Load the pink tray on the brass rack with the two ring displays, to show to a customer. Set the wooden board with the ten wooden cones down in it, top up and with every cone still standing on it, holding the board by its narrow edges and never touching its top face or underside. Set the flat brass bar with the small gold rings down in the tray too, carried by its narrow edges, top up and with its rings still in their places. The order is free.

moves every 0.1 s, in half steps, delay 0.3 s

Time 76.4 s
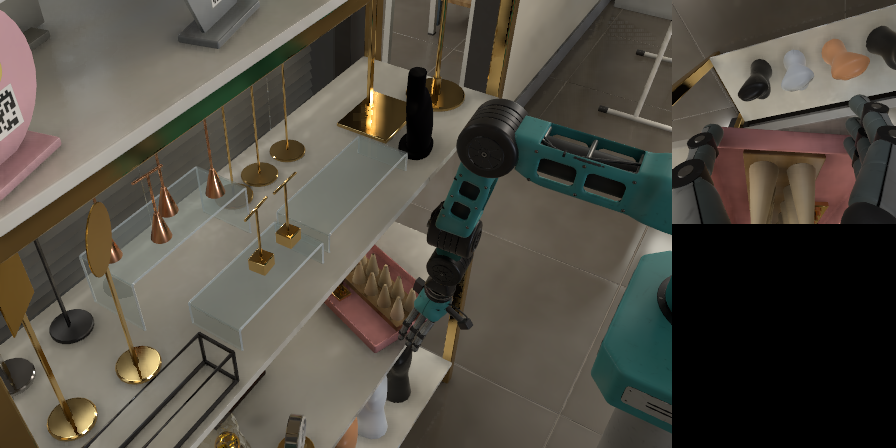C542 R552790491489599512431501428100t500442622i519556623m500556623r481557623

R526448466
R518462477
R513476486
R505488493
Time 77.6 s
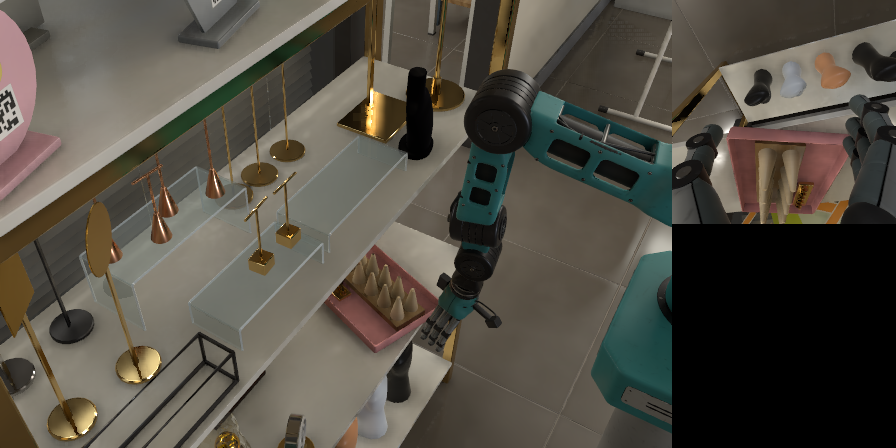C542 R561774479489599511430501428100t500442621i519556623m500556623r481557623

hold
hold
hold
hold
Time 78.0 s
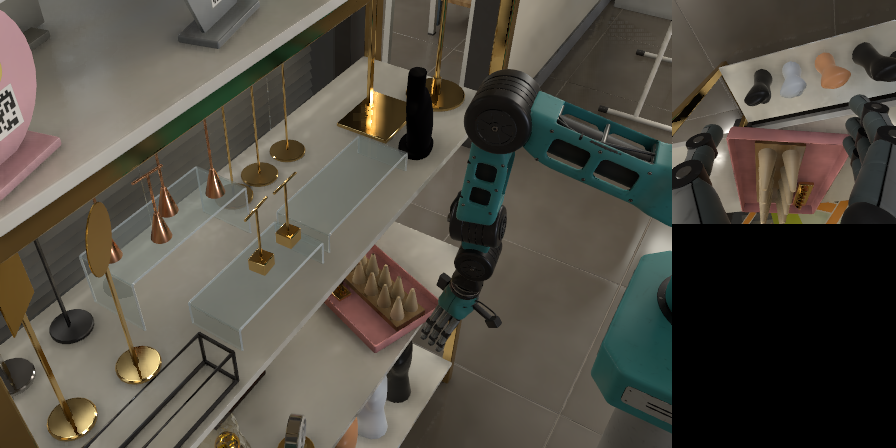C542 R561774479489599511430501428100t500442621i519556623m500556623r481557623

done
